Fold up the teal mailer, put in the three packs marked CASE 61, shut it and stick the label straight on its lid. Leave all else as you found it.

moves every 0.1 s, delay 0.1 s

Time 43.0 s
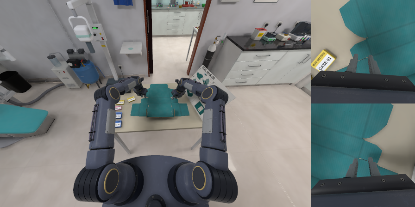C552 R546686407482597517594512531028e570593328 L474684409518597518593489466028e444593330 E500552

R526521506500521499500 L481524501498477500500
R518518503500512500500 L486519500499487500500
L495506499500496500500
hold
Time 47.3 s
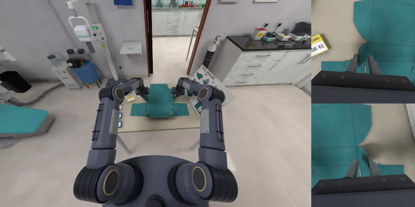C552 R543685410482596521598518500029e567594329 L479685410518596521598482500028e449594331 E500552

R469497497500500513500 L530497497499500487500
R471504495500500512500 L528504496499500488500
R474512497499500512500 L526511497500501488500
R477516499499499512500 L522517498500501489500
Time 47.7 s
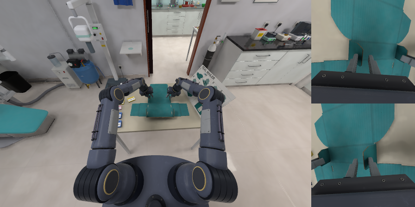C552 R530685409465592520594535500028e568596329 L492685410535592519593464500028e448596331 E500552

R483520499500499508500 L516521499499500492500
R487521499500500504500 L513521499499500495500
R493517498 L507516499
R497508498500500501500 L502508498
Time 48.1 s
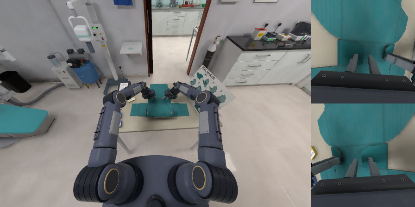C552 R523694410456588519589545500028e568605331 L499694410545588518589455500028e448606333 E500552

R501494498 L498494498
R506483498500500499500 L493483498500500501500
R516477499501500494500 L484477499501500506500
R524480499501500489500 L476480498502500512500
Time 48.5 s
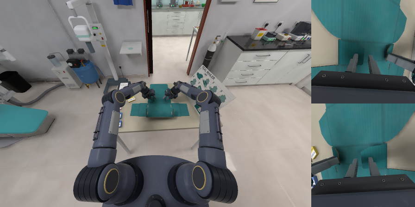C552 R525690409457588519590544500028e568604330 L497690410543588519590456500027e447604332 E500552

R529489501504501482500 L471489501504499519500
R529497505507502476500 L470496505507498523500
R523501510510502475500 L477501510510498524500
R514502513511502478500 L485503513510498522500
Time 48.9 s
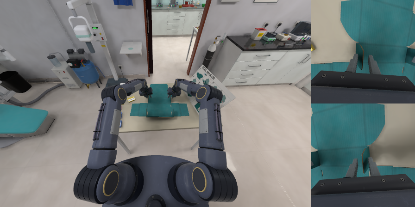C552 R537687411484595526599517500028e564593329 L485686411517595526599483500028e452593330 E500552

R507501509507501486500 L493502509507499514500
hold
R500499500
hold
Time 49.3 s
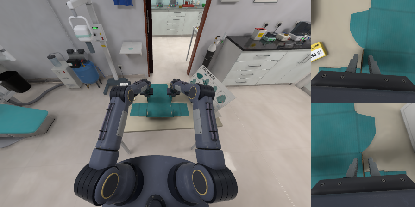C552 R540687415500594534600500500028e555590329 L482687415500594534600500500028e462593329 E500552

L500499499
R500499499500500500494 L501496497500500500516
R499499498 L504482488
R498499498500501500500 L510470479499501500500
R498499498 L523481471497501500500
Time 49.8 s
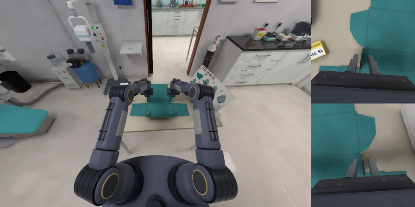C552 R540687414500594534600500500028e554590329 L483684413500594534600500500030e462588328 E500552

R499499499500500500494 L535500466495500500500
R500500499 L542510465495500501500
R500499499501500500494 L539514468496500501500e523503496
L527528477497500500500e516515502
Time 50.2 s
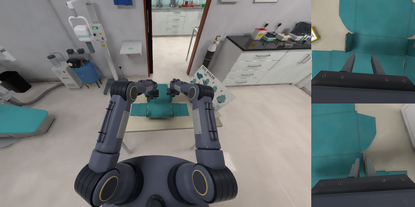C552 R539687415500594534600500499016e554591329 L496681400500596529600500499044e470580323 E500552

R499498499500500500497 L514540488
L504536495
R500500499500500500497 L500521498
L499511499
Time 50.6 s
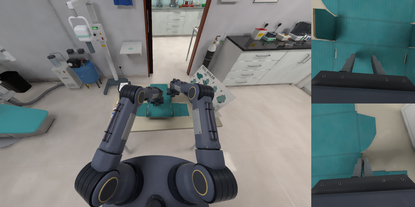C552 R539687415500594534600500499005e554590329 L504695393500597526600500499044e476588325 E500552

R500499497 L499508499
R499496494 L499507501
R499493488498500500500 L499508502
R499490480496500500504
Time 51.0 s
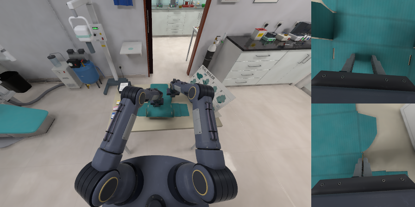C552 R539687414500594535600500499002e554590329 L504698394500596526600500499043e476590326 E500552

R498489474495499500500 L499508502500500500500
R497491470495498500500
R496495469495498500504
R496501468494498500500
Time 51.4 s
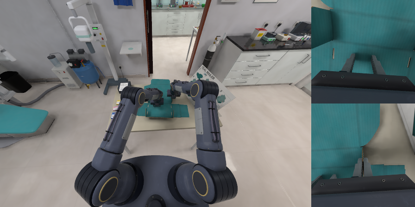C552 R540684406501594533600500497003e554581326 L504698394500597525600500499043e475591326 E500552

R496507468494498501500
R497514468494498501500e506497498
R497520470493498500500e505503501 L498508501
R498525475493498499500 L498508500
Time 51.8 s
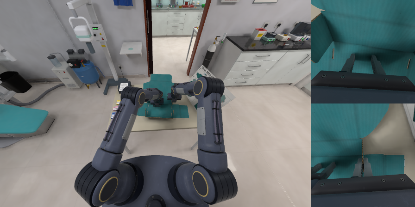C552 R539685396500595530600500498004e555575324 L504698394500597525600500499044e476591327 E500552

R498527479494498499500 L498508499
R499520487496499500500
R499512494
hold
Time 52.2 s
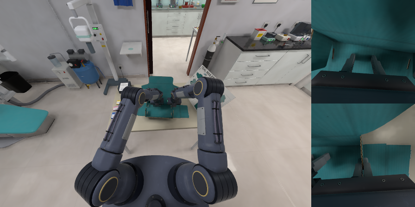C552 R539692389500597525600501498003e555577325 L504698395500597526600500499044e476591327 E500552

hold
L499488493500503500500
L499468486501505500500
L493453480509504500500
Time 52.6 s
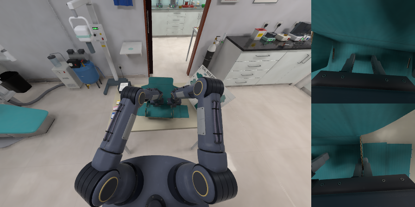C552 R539692388500597524600500499003e555577324 L504697393500597525600500497044e475589326 E500552

L483454474515502500500
L471461473518501499500
L461474478517500498500
L457494485514500499500
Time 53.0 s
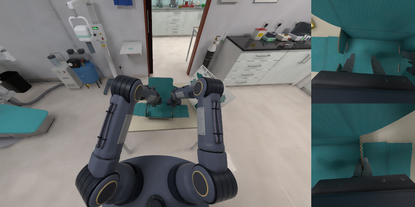C552 R539693388500597524600500499003e555577324 L497678383503590544600500493044e477565311 E500552

L459511492510500499500
R499503497498500500504 L475530497505500500500
L491540501502500500500
L499537500
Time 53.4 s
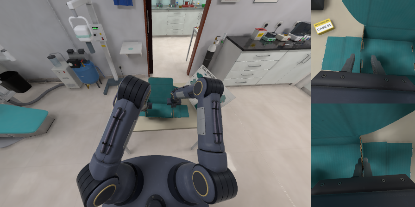C552 R539693388500597524600500499003e555577324 L482682379504582557600500493044e485565308 E500552

L500527499
L501515504
L500510511
L501505516
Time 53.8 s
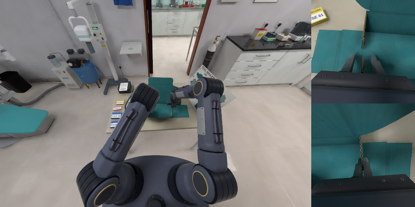C552 R539693388500597524600500499003e555577324 L482694381504582557600500493044e491577312 E500552

L501506517
L501507517
L500507515
L500505508
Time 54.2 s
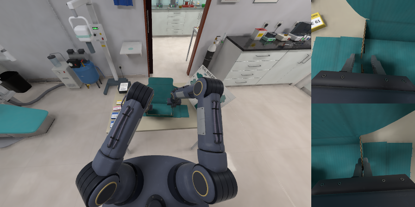C552 R539693388500597524600500498003e555577324 L482695388505582556600500493044e485578317 E500552

hold
hold
hold
L500502497501500500460
L500503496501500500460
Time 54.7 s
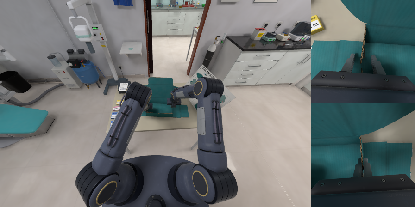C552 R539693388500597524600500499003e555577324 L483696391505582556600500493044e484580318 E500552

L499503497501500500460
L499503497501499501466
hold
hold
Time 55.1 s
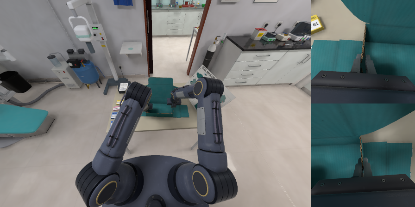C552 R539693388500597524600500499003e555577324 L483696390504583556600500493006e484579318 E500552

hold
hold
hold
R500499499500500500500
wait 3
